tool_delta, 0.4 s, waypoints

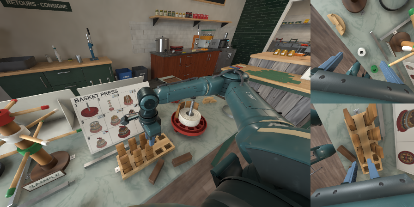R -24 384 283, 1 100 0, -46 0 89, 30. L -501 273 -24, 1 100 0, 29 0 96, 110. Base. Camera 525, 0 57 82, 100 0 0

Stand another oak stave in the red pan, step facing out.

R506496533499500493470 L500500499
